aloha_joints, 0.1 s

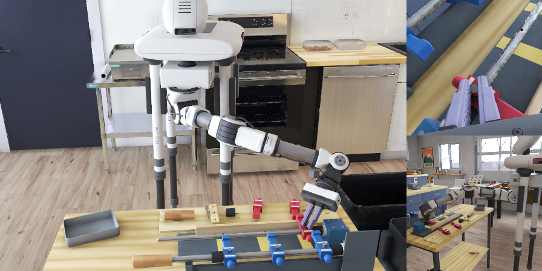R joints -31 97 -110 56 -119 103 118, 748 464 903, 66 -43 -61, -55 -84 0, 11. Torso joints 597. Base. Camera 1898 308 1670, -91 -13 -39, -13 99 -2
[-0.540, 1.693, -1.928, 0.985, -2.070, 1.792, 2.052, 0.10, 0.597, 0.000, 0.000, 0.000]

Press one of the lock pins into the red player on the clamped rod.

[-0.541, 1.693, -1.928, 0.985, -2.071, 1.793, 2.051, 0.41, 0.597, 0.000, 0.000, 0.000]
